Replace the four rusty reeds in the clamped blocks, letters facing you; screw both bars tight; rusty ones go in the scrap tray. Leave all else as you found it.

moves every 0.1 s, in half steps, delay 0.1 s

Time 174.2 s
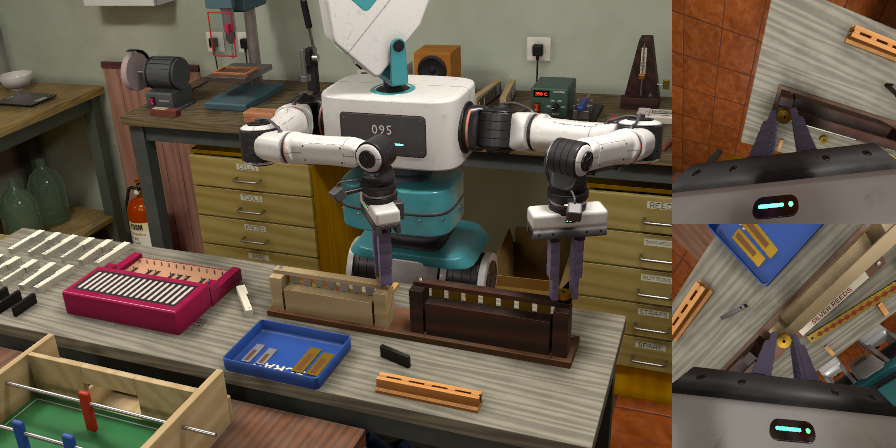C524 R508697620500600500499500600025e449635666 L589692584500600500402500518025e637640640

R500500500500610500500 L500500500500608498500
R500500500500608500500 L500500500500608498500e500494502
R500500500500608500500 L500500500500610500500
R500500500500608500500 L500500500500610500500
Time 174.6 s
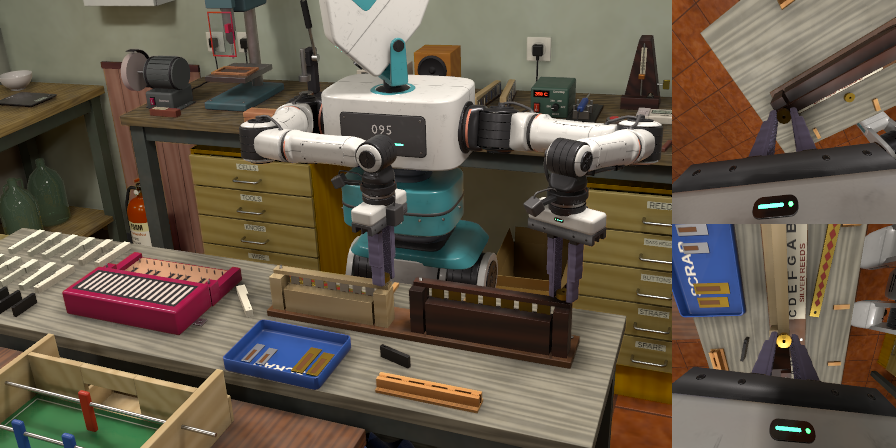C524 R508697620500600500573500568025e449634666 L589692584500600500446500584025e637639640

R500500500500608500500 L500500500500608498500
R500500500500610500500 L500500500500608498500
R500500500500610500500 L500500500500610500500
R500500500500608500500 L500500500500610500500
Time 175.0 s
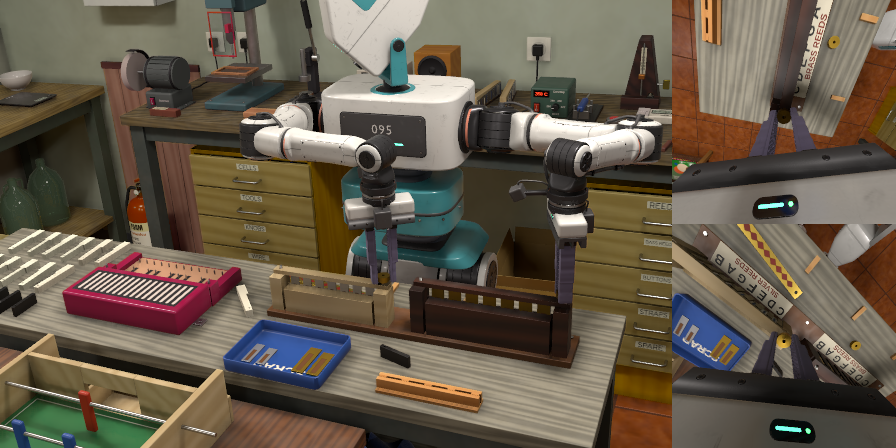C524 R508697620500600500600500491025e449632667 L588692584500600500527500596024e637640640

R500500500500608500500 L500500500500608500500
R500500500500608500500 L500500500500608500500e498494499
R500500500500608500500 L500500500500608498500
R500500500500610500500 L500500500500608498500
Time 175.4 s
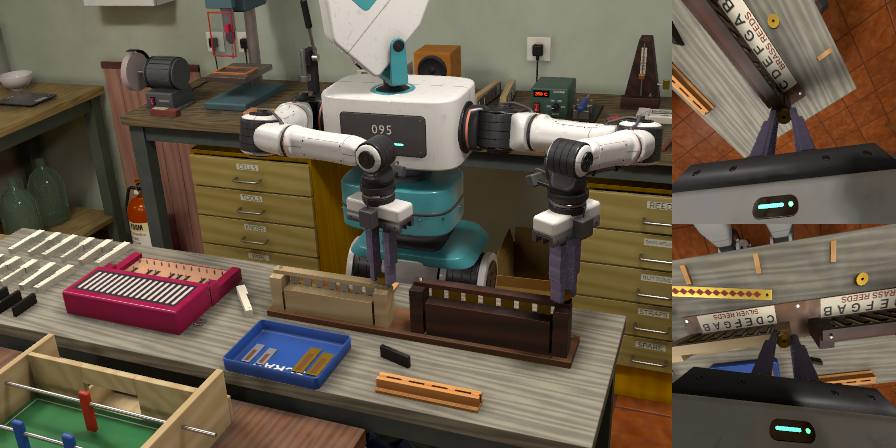C524 R508697620500600500561500421025e449630667 L589692584500600500589500545023e637640640

R500500500500610500500 L500500500500610498500
R500500500500608500500 L500500500500610498500
R500500500500600500513 L500500500500602498514
R500500500500564500500 L500500500500564498500
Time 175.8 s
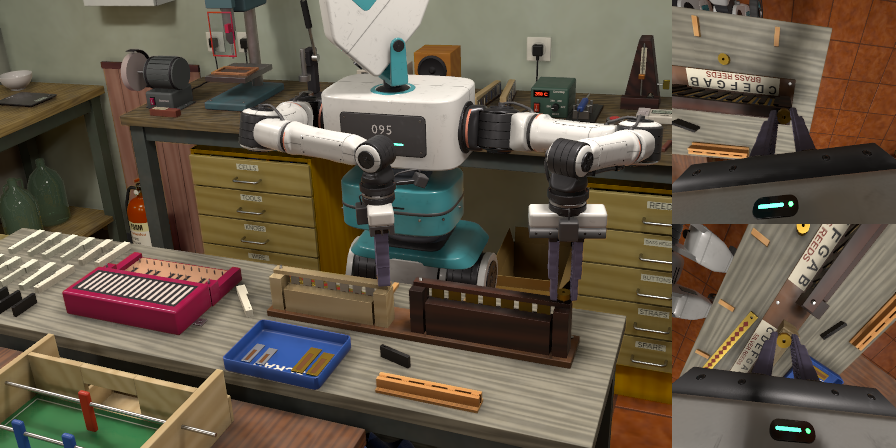C524 R508697620500600500483500401025e449627668 L589692584499600500594501465023e637640640

R500500500500518500500 L500500500500518498500
R500500500500460500500 L500500500500460498500
R500500500500414500500 L500500500500414500500e500494502
R500500500500394500500 L500500500500394500500
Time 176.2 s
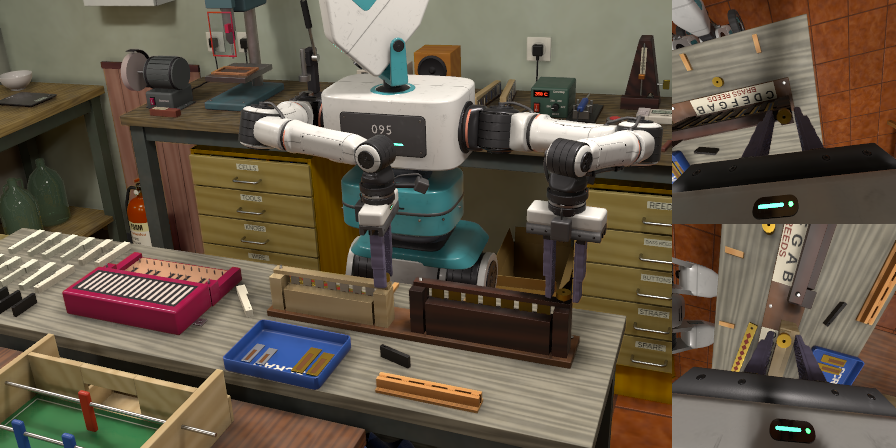C524 R508697620500600500487500401038e449628667 L588692584500600500595500469037e636640640

R500500500500392500500 L500500500498390500500
R500500500500392500500 L500500500500390500500
R500500500500390500500 L502500500500390502500
R500500500500390500500 L500500500500392502500
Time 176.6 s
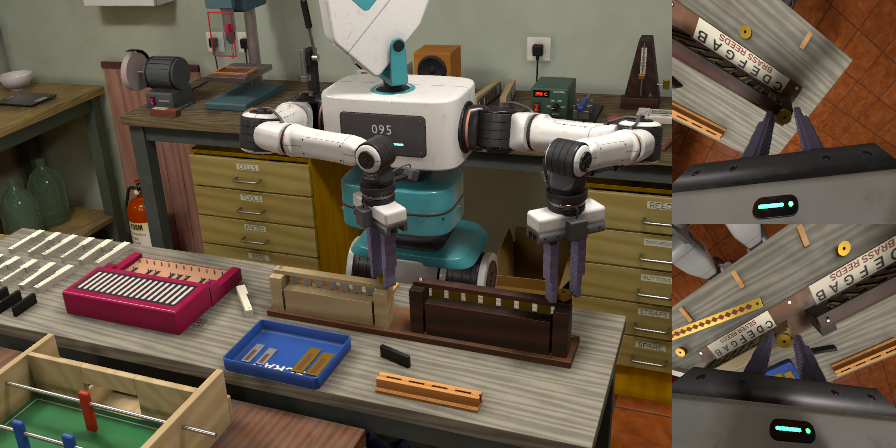C524 R508697620500600500564500424038e449631667 L588692584500600500587500549037e637640640

R500500500500392500500 L500500500500392500500e500494502
R500500500500392498500 L500500498500390500500
R500500500500390498500 L500500498498390500500
R500500500498390500500 L500500500500392500500
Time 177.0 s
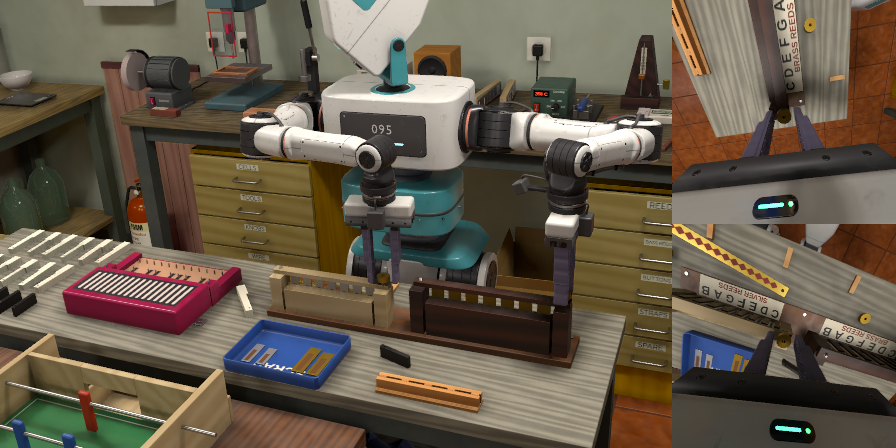C524 R508697620500600500600500496038e449633667 L588692584500600500522500598037e637639640

R500500500498392500500 L500500502500392502500
R500500500500392500500 L500500500500390502500
R500500500500390500500 L500500500500390500500
R500500500500390500500 L500500500500392500500e500494502
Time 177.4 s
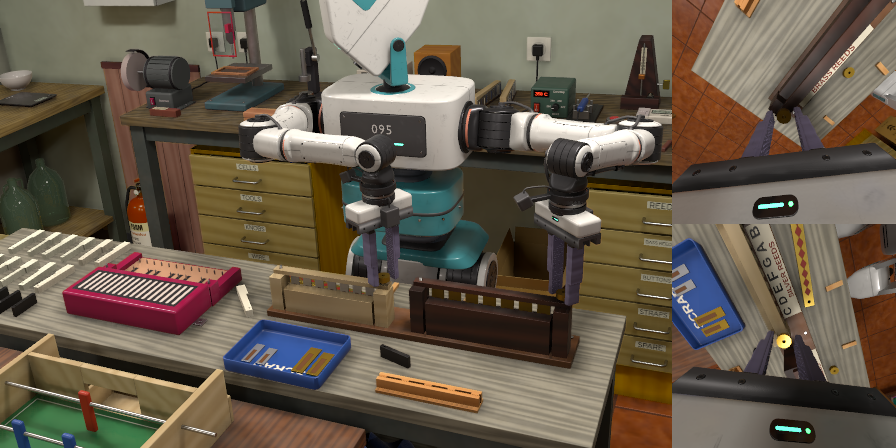C524 R508697620500600500570500572038e449634666 L589692584500600500442500582037e636640640

R500500500500392500500 L500500500498392500500
R500500500500392500500 L500500500500390500500
R500500500500390500500 L500500500500390500500
R500500500500390500500 L500500500500392500500
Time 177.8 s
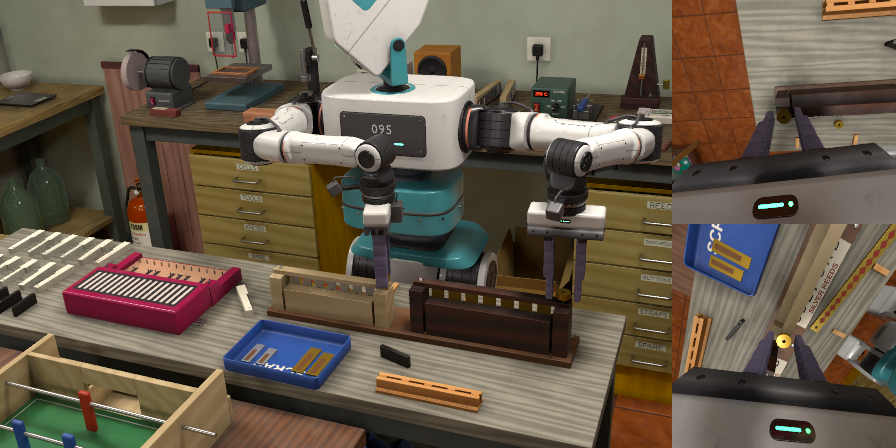C524 R508697620500600500494500600038e448636666 L589692584500600500401500512037e637639640

R500500500500392500500 L500500500500392502500
R500500500500392500500 L500500500500390502500e500494502
R500500500500390500500 L500500500500390500500
R500500500500390500500 L500500500500392500500
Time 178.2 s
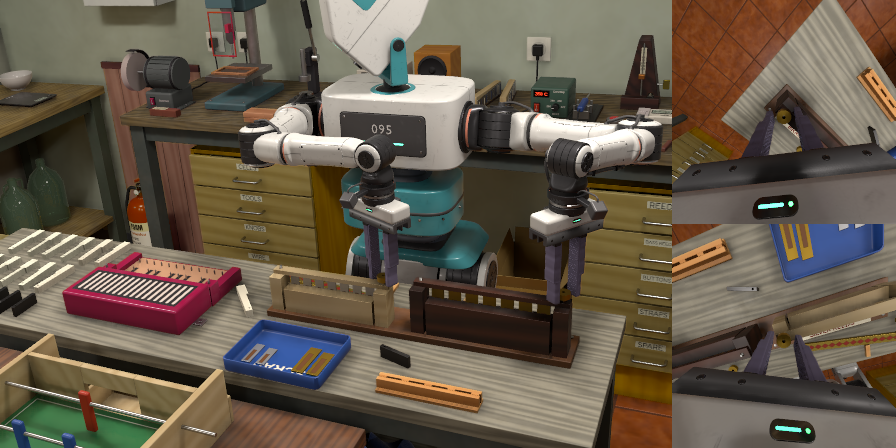C524 R508697620500600500422500562038e448637666 L589692584500600500424500434037e637639640

R500500500500392500500 L500500500500392500500
R500500500500392500500 L500500500500390500500
R500500500500390500462 L500500500500392500462
R500500500498390500500 L500500500500392500500
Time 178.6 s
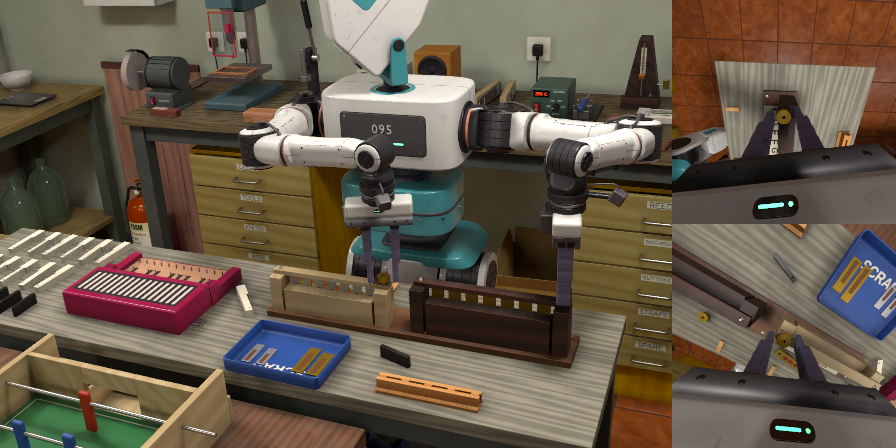C524 R508697620501600500401501484038e449638666 L588692584500600500498500400037e637639640

R500500500498400500500 L500500500500398500500e500494502
R500500500500438500500 L500500500500436500500
hold
hold
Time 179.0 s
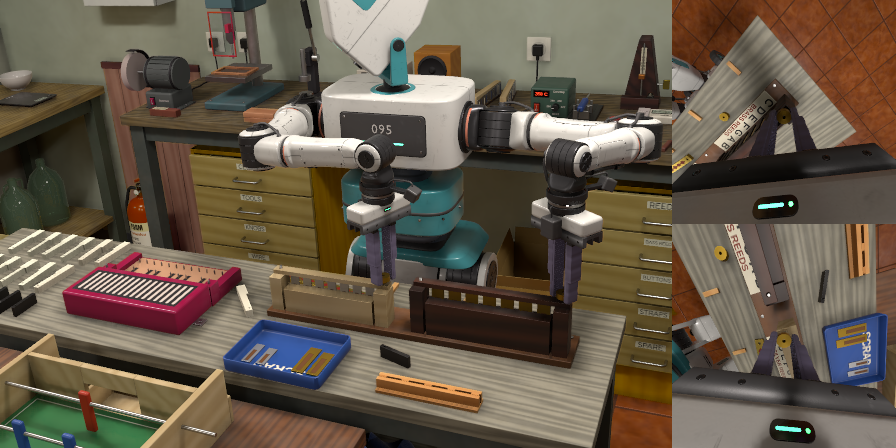C524 R508697620500600500427500432025e449638666 L589692584500600500554500416025e637639640

R500500500500500500500
hold
hold
R500500500500546500500 L500500500500546500500
R500500500500592500500 L500500500500592500500
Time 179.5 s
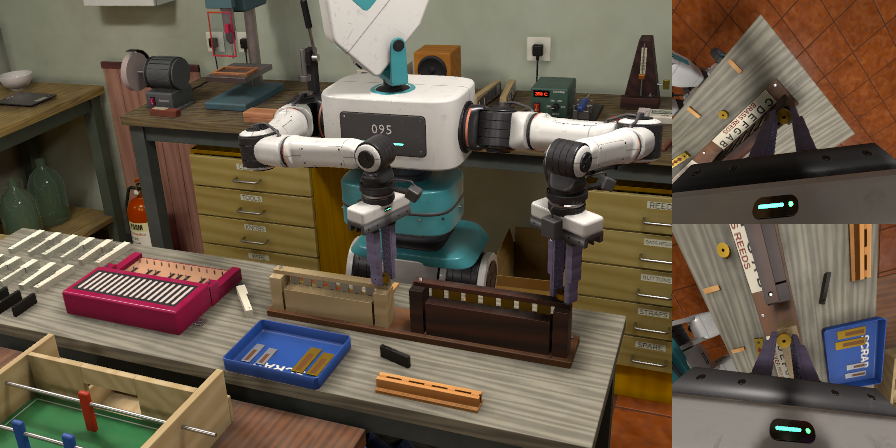C524 R508697620500600500418500442025e448638666 L588692584500600500541500409024e637639640

R500500500500608500500 L500500500500606500500
R500500500500608500500 L500500500500608500500
R500500500500608500500 L500500500500608500500
R500500500502608500500 L500500500500608500500
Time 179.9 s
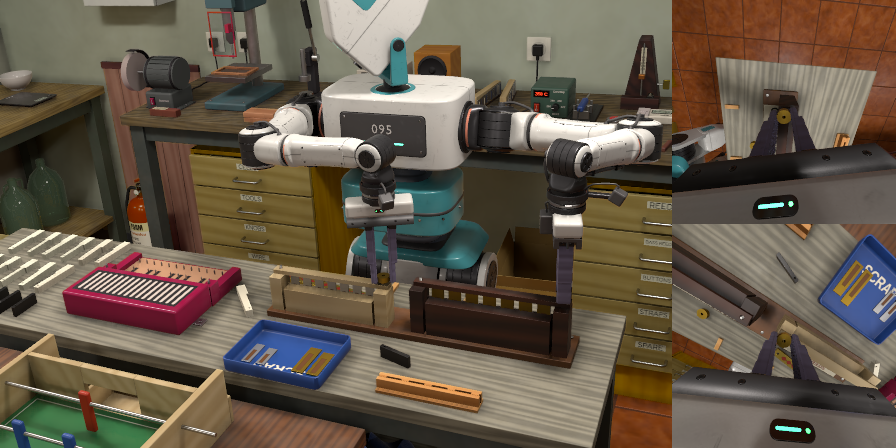C524 R508697620500600500402500521025e448637666 L588692584500600500461500408023e637640640

R500500500502608500500 L500500500500610498500e500496502
R500500500500610500500 L500500500500610498500
R500500500500610500500 L500500500500608498500
R500500500500608500500 L500500500500608500500
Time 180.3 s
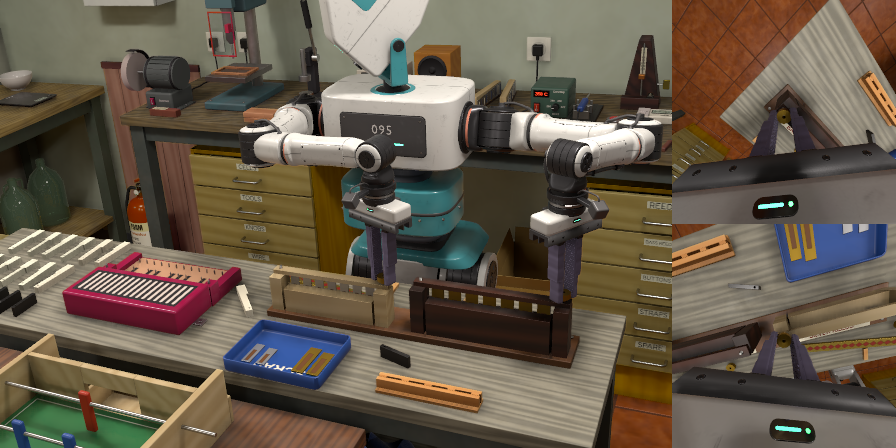C524 R508697620500600500450500587025e449636666 L588692584500600500406500466023e637639640

R500500500500608500500 L500500500500608500500
R500500500500608500500 L500500500500608498500
R500500500500608500500 L500500500500610498500e500494502
R500500500500610500500 L500500498500610498500
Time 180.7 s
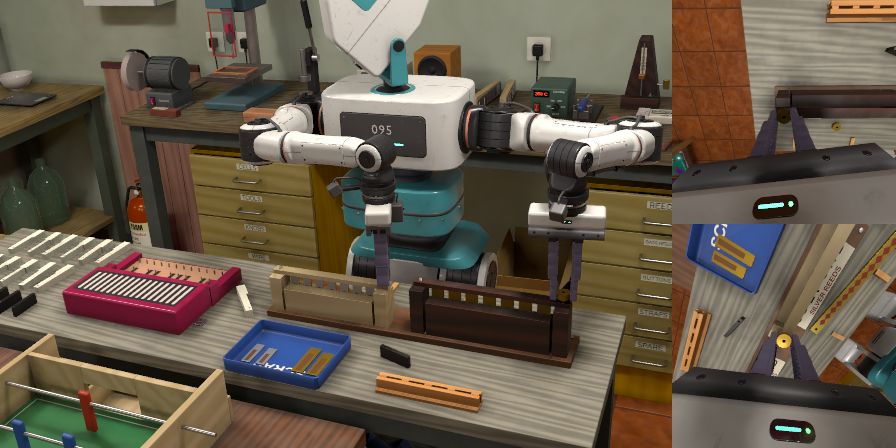C524 R508697620500600500530500596025e449635666 L589692584500600500412500547023e637639640

R500500500500610500500 L500500498500608498500
R500500500500608500500 L500500500500608498500
R500500500500608500500 L500500500500608498500
R500500500500608500500 L500500500500608500500
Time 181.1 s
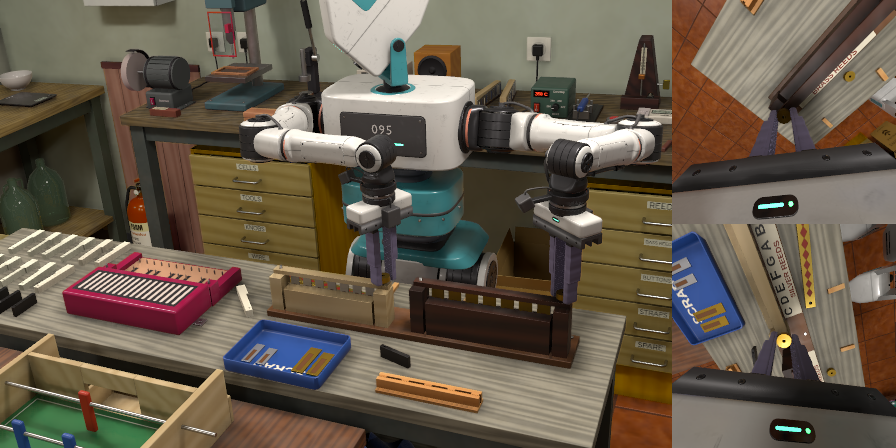C524 R508697620500600500591500542025e449633667 L589692584500600500475500597023e637640640

R500500500500608500500 L500500500500610500500
R500500500500608500500 L500500500498610500500
R500500500500610500500 L500500500498608500500e500494502
R500500500500610500500 L500500500500608498500
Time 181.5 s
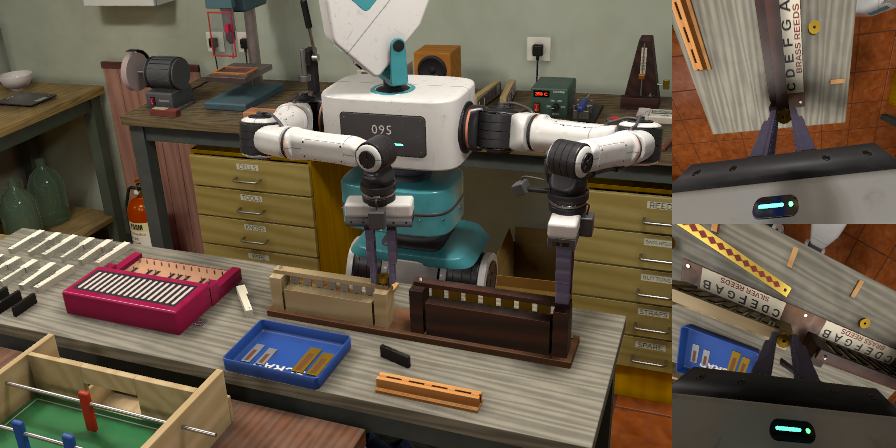C524 R508697620500600500592500462025e449631667 L589692584500600500555500584023e637640640

R500500500500608500500 L500500500500608498500
R500500500500608500500 L500500500500608500500
R500500500500608500500 L500500500500610500500
R500500500500608500500 L500500500500610500500
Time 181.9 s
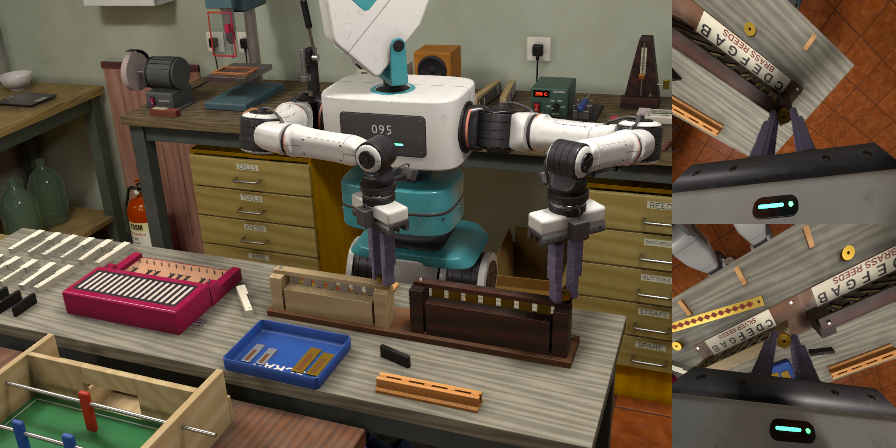C524 R508697620500600500534500406025e449629667 L589692584500600500599500516023e637640640

R500500500500610500500 L500500500500608500500
R500500500500602500513 L500500500500600500514
R500500500500564500500 L500500500500564500500
R500500500500518500500 L500500500498518500500
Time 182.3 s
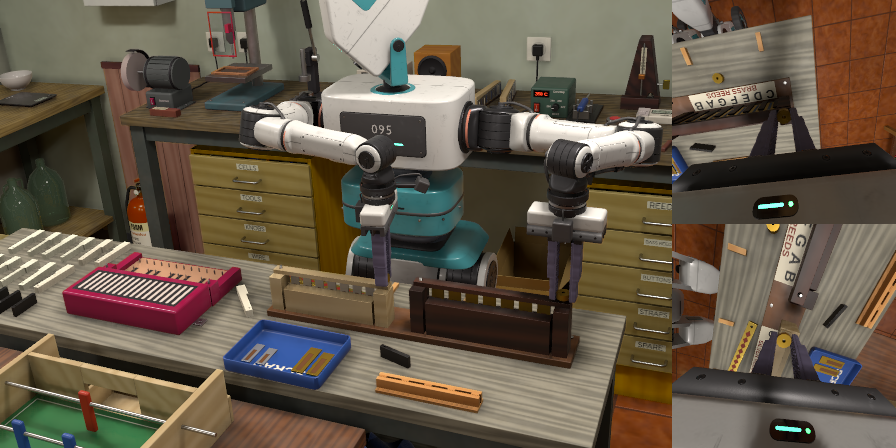C524 R508697620500600500467500406025e450627668 L588693584500600501587500450023e636640639

R500500500500460500500 L500500500498460500500e503494505
R500500500500412500500 L500500500500414500500
R500500500500394500500 L500498500500394500500
R500500500500392500500 L500500500500390500500
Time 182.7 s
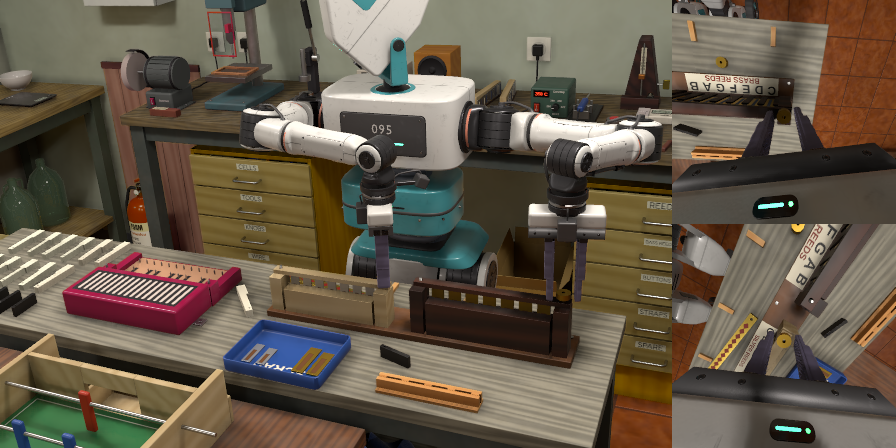C524 R508697620500600500518500402038e449629667 L588692584500600500600500500037e637640640

R500502500500392500500 L500500500500390502500
R500500500500390500500 L500500500500392502500
R500500500500390500500 L500500500500392502500e500494502
R500500500500392500500 L500500500500390500500
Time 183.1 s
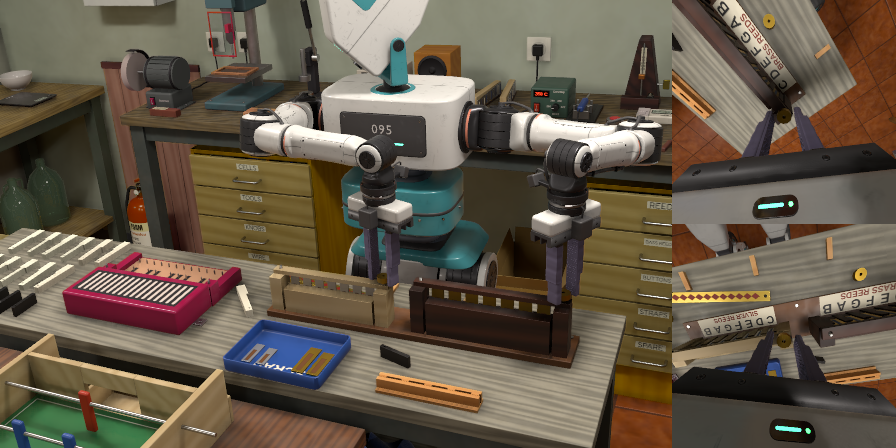C524 R508697620500600500585500448038e449631667 L588692584500600500567500574037e637640640

R500500500500392498500 L500500500500390500500
R500500500500390498500 L500500500500392500500
R500500500500390500500 L500500500500392502500
R500500500500392500500 L500500500500390502500
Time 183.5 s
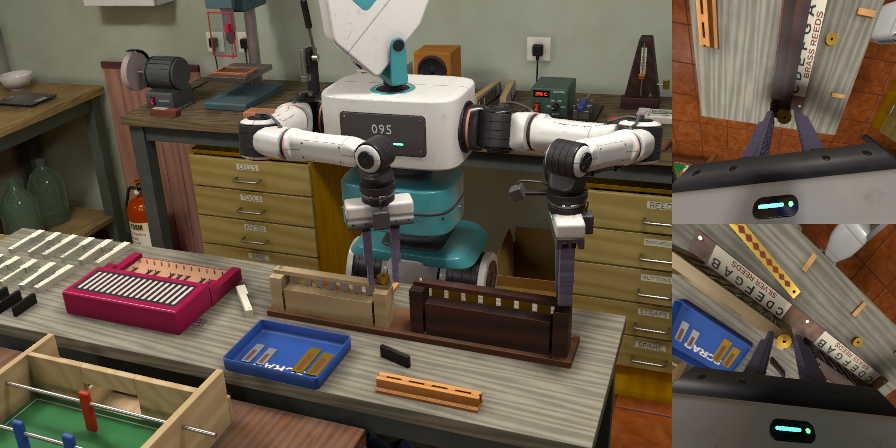C524 R508697620500600500596500528038e449633667 L588692584500600500491500600037e637640640

R502500500500392500500 L502500500500390500500
R500500500500390500500 L500500500500392500500e500496502
R500500500500390500500 L498500500498392500500
R500500500500392500500 L500500500498392500500
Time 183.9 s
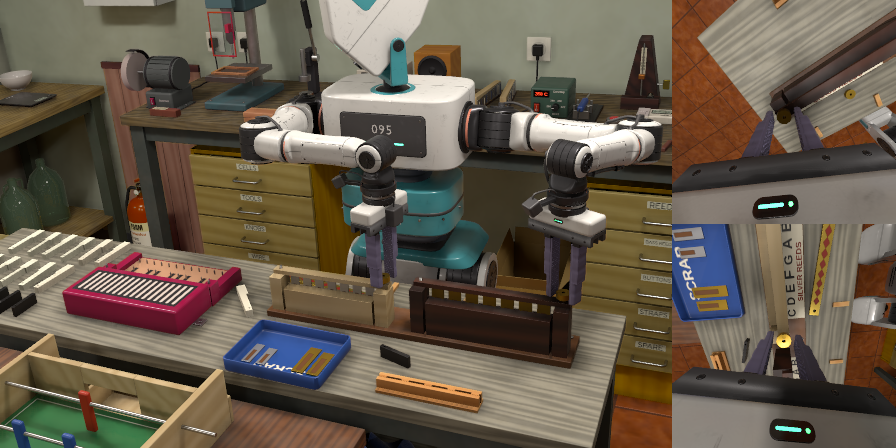C524 R508697620500600500544500590038e449635666 L588692584500600500420500560037e637639640

R500500500500392500500 L502500500500390500500
R500500500500390500500 L500500500500390502500
R500500500500390500500 L500500500500392502500e500494502
R500500500500392500500 L500500500500392500500
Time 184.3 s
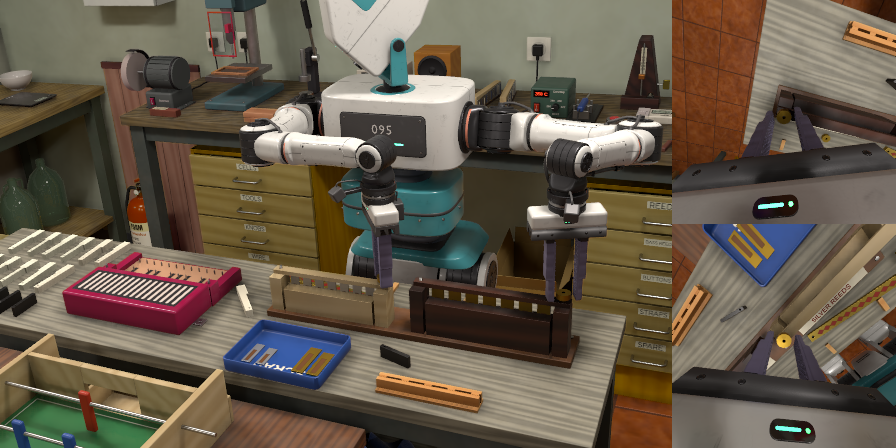C524 R508697620500600500463500593038e449636666 L589692584500600500402500481037e637639640

R500500500500392500500 L500500500500390500500
R500500500500390500500 L500500500500390500500
R500500500500390500500 L500500500500392500500
R500500500500392500500 L500500500500392500500
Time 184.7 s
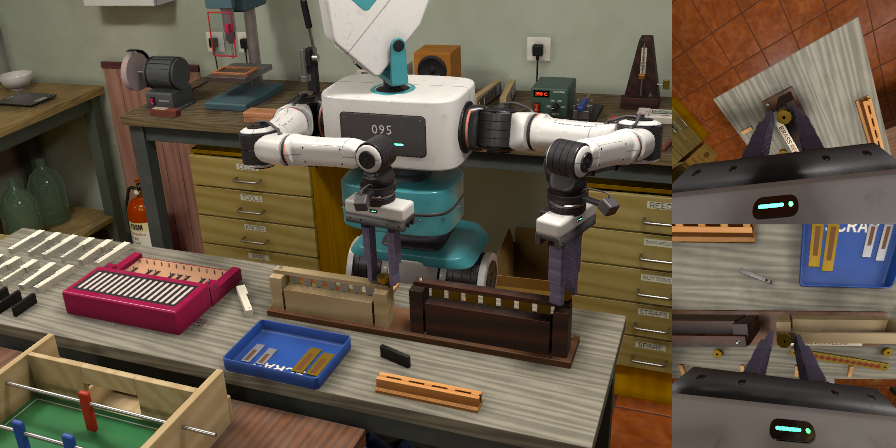C524 R508697620500600500406500535038e449637666 L589692584500600500448500414037e637639640

R500500500500392500500 L500500500500390502500
R500500500500392500462 L500500500500390502462e500494502
R500502500500390500500 L500500500500392500500
R500502500500398500500 L500500500500400500500
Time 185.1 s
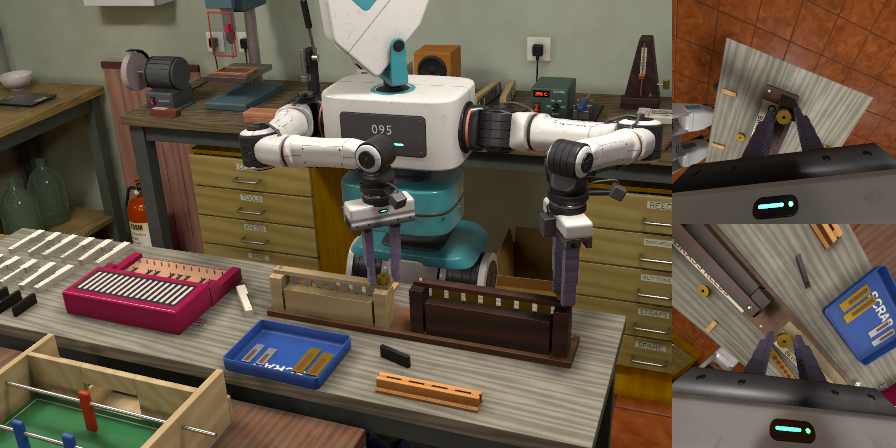C524 R508697620500600500411500454038e449638666 L589692584500600500529500404037e637639640

R500500500500438500500 L500500500500438500500
R500498500500478500500 L500500500500478500500
hold
hold
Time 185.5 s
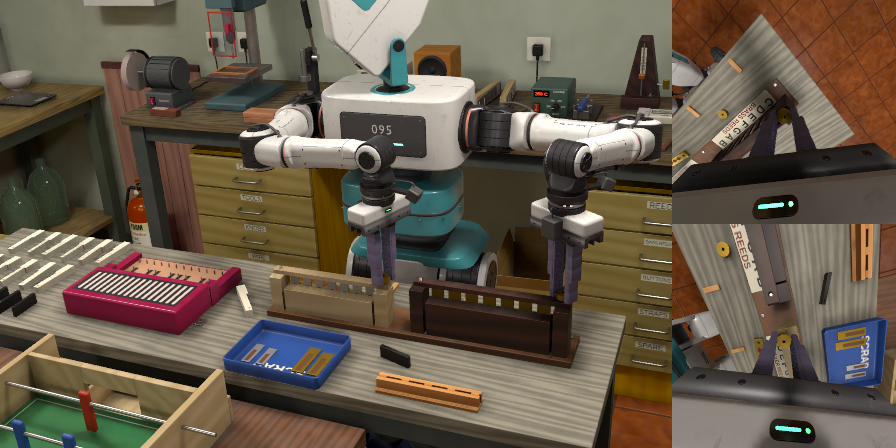C524 R508697620500600500428500431024e449638666 L588692584500600500554500416025e637639640

hold
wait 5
R500498500500546500500 L500500500500546500500
R500498500500594500500 L500500500500592500500
R500498500500608500500 L500500500500606500500
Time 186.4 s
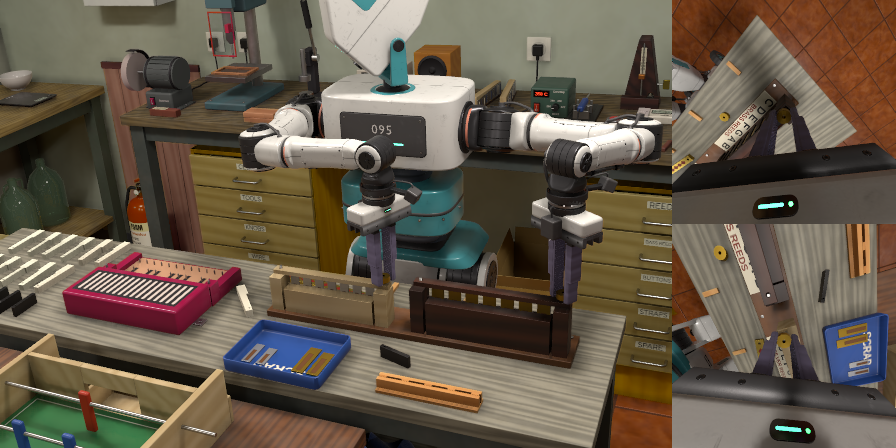C524 R508697620500600500413500451024e449638666 L588692584500600500532500405025e637639640

R500498500500608500500 L502500500500608500500
R500498500500608500500 L502500500500610500500e500494502
R500498500500608500500 L502500500500608498500
R500498500500610500500 L502500500500608498500
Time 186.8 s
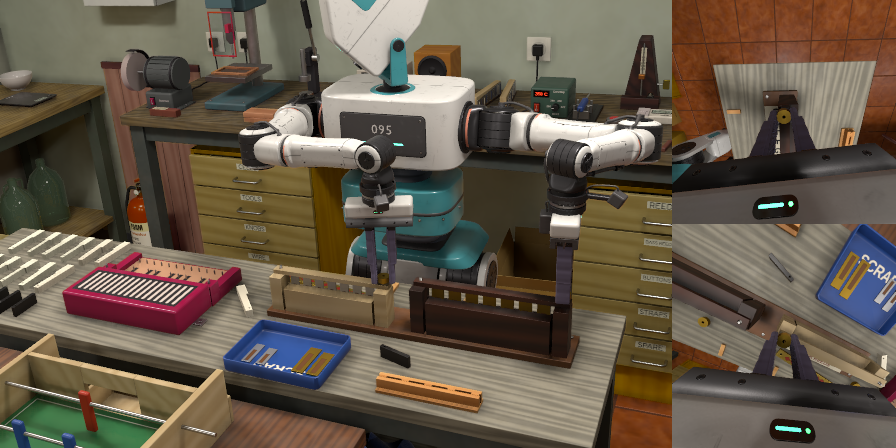C524 R508697620500600500405500531024e449637666 L588692584500600500452500412024e637639640

R500498500500610500500 L500500500500608498500
R500498500500608500500 L500500500500608498500
R500498500500608500500 L500500500500610498500
R500498500500610500500 L500500498500610500500
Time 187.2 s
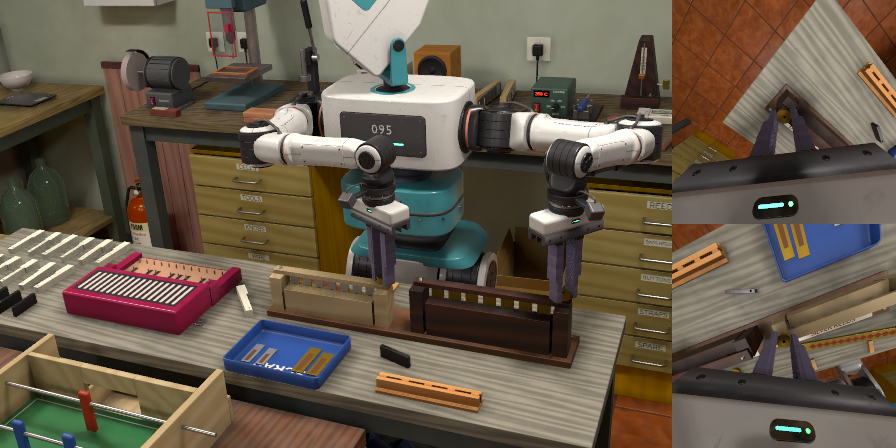C524 R508697620500600500459500591024e448636666 L588692584500600500403500476024e637640640

R500498500502610500500 L500500498500608500500
R500498500502608500500 L500500498500608498500e500494502
R500498500500608500500 L500500498500610498500
R500498500500608500500 L500500498500610500500
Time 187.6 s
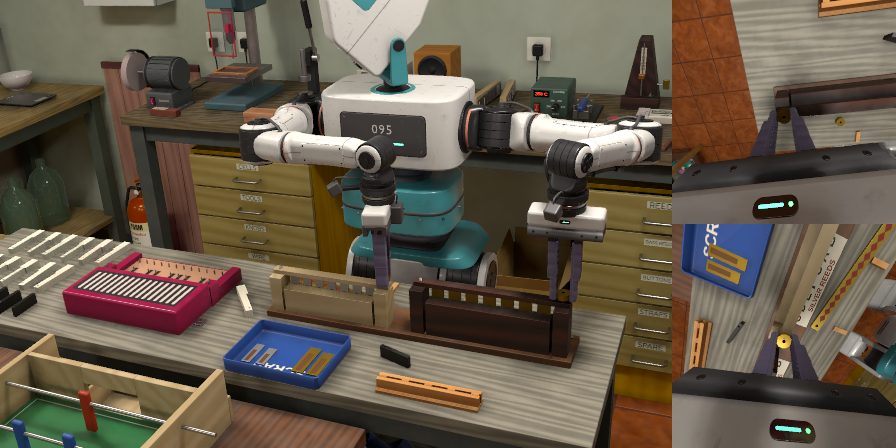C524 R508697620500600500540500592024e449635666 L589693584500600500417500556023e637639640

R500498500500608500500 L500500498498608500500
R500498500500610500500 L500500500498608500500
R500498500500610500500 L500500500498610500500
R500498500500608500500 L500500500500610500500
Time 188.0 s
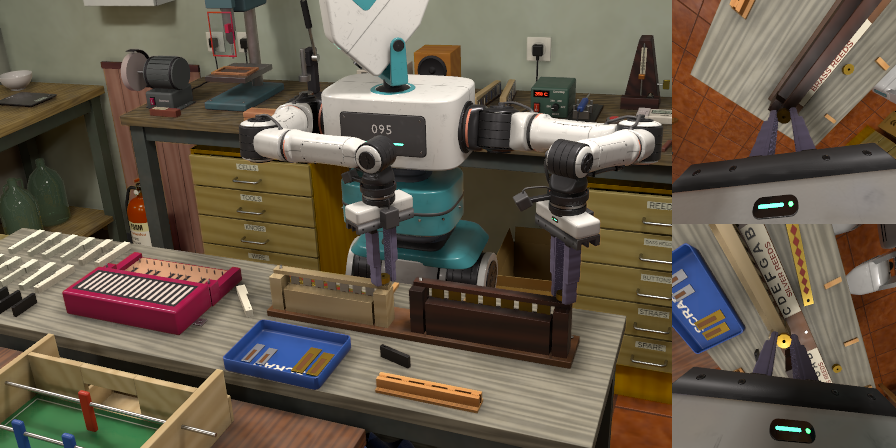C524 R508697620500600500595500532024e449633667 L589693584500600500485500599023e637640640

R500498500500608500500 L500500500500608498500e500496502
R500498500500610500500 L500500500498608500500
R500498500500610500500 L500500500500608500500
R500498500500608500500 L500500500500608498500
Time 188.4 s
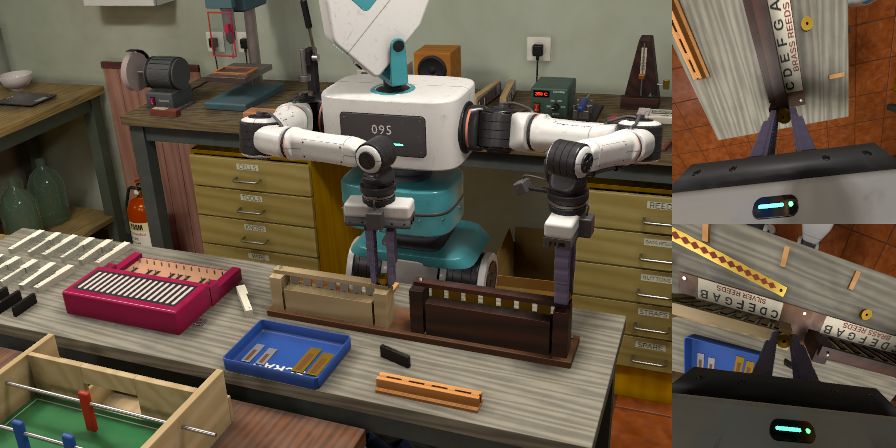C524 R508697620500600500588500452024e449631667 L589693584500600500563500578023e637640640

R500498500500608500500 L500500500500610500500
R500498500500608500500 L500500500500610500500
R500498500500608500500 L500500500500608498500e500496502
R500498500500610500500 L500500500500608498500
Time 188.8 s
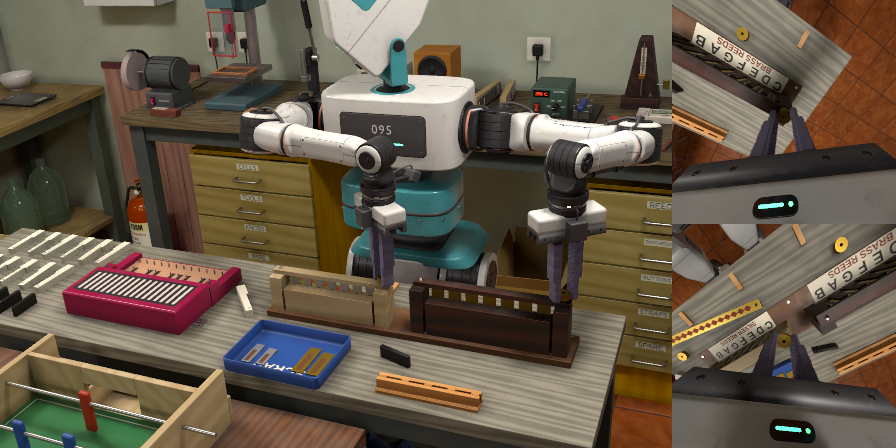C524 R508697620500600500524500403024e449629667 L589693584500600500600500506023e637640640

R500498500500602500514 L500500500500602498514
R500498500500564500500 L500500500500566500500
R500498500500518500500 L500500500500518500500
R500498500500460500500 L500500500500460498500
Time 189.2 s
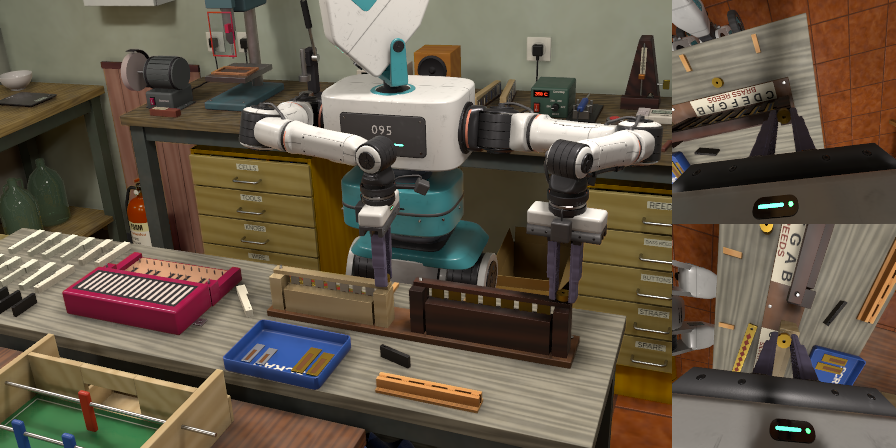C524 R508697620500600500465500406026e450627668 L588693584500600501586501449034e637640640

R500498500500414500500 L500500500500414500500
R500500500500394500500 L500500500498394500500
R500500502500390500500 L500500500500390500500e500492502
R500502502500390500500 L500500500500390502500
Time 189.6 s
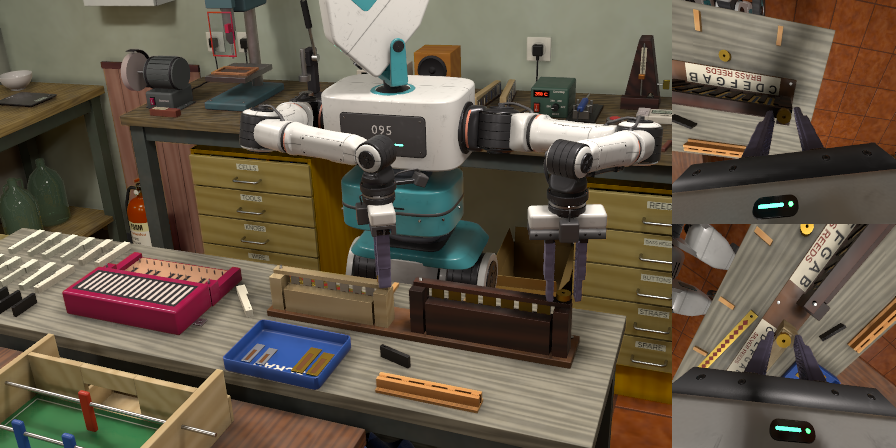C524 R508697620500600500528500404038e449629667 L589693584500600500600500510037e637640640

R500502500500392500500 L500500500500390502500
R500500500500392500500 L502500501500390500500
R500500500500390500500 L500500500500392500500
R500500500500390500500 L500500500500392500500
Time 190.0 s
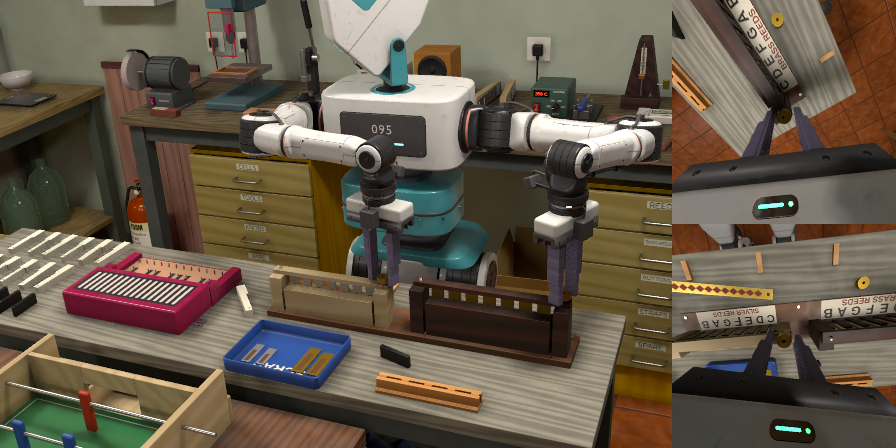C524 R508697620500600500590500456038e449632667 L589693584500600500559500581037e637640640

R500500500500392500500 L500500500500390500500
R500500500500392500500 L500500500500390502500
R500500500500390500500 L500500500500392502500e500494502
R500500500500390500500 L500500500500392500500
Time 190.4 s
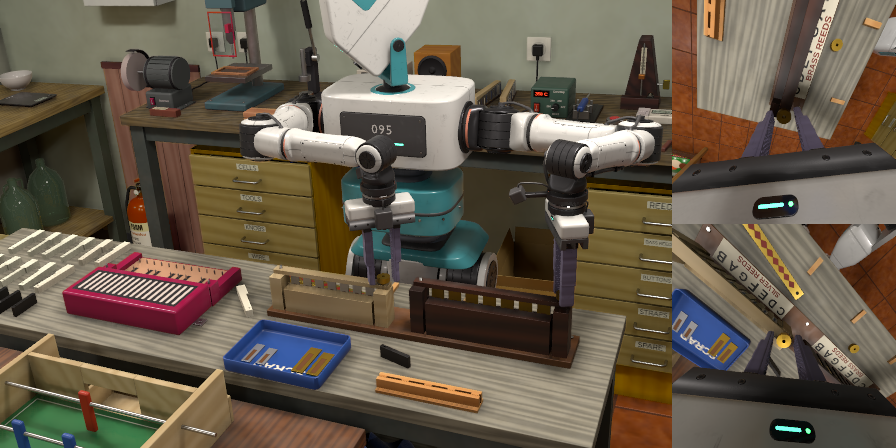C524 R508697620500600500593500537038e449634666 L589693584500600500480500598037e637639640

R500500500500392500500 L500498500498392500500
R500500500500392500500 L500500500500390500500
R500500500500390500500 L500500500500390500500
R500500500500390500500 L500500500500392500500
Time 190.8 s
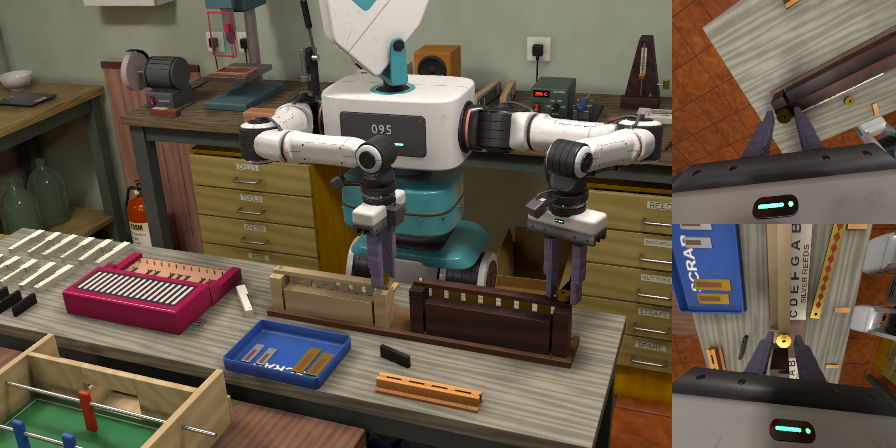C524 R508697620500600500535500594038e449635666 L589693584500600500414500551037e637640640

R500500500500392500500 L500500500500392500500
R500500500500392500500 L500500500500390500500e500494502
R500500500502392500500 L500500500498390500500
R500500500502392500500 L500500500498392500500
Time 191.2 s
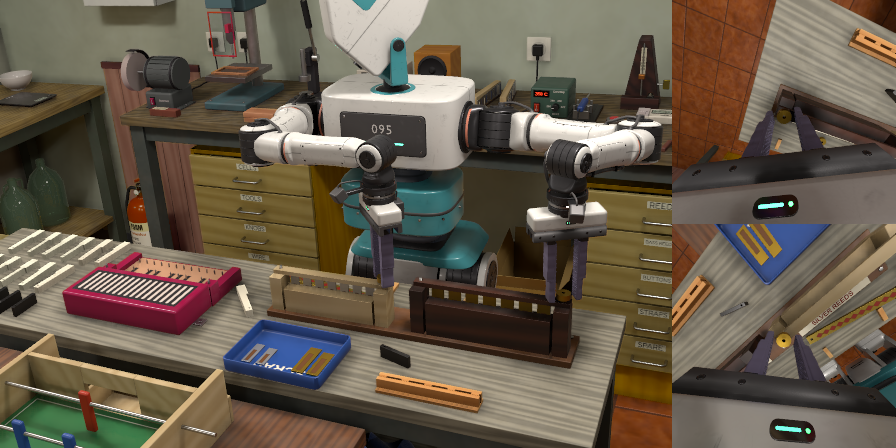C524 R508697620500600500454500589038e449636666 L589693584500600500404500471037e637639640

R500500500500390500500 L500502500500392502500
R500500500500390500500 L500500500500390502500
R500500500500392500500 L500498500500390500500
R500500500500392500500 L500500500500392500500
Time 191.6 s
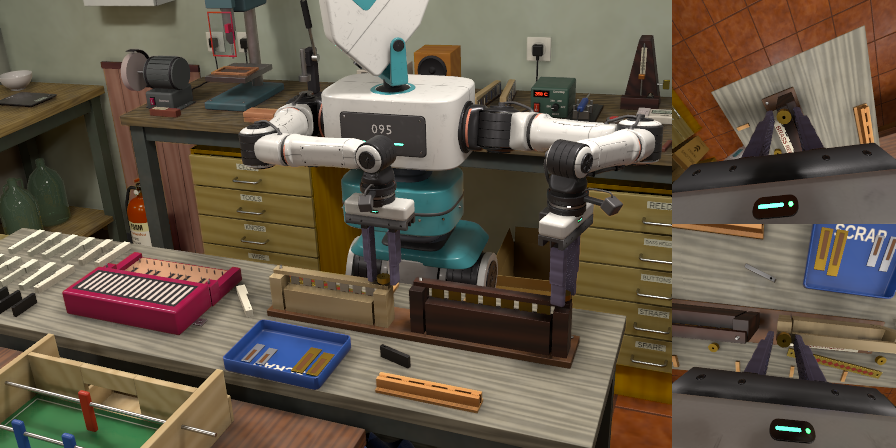C524 R508697620500600500403500526038e449637666 L589693584500600500458500409037e637640640

R500500500500390500462 L500500500500392500462e500496502
R500500500500390500500 L500500500500390502500
R500500500500398500500 L500500500500398502500
R500500500500438500500 L500500500500438500500
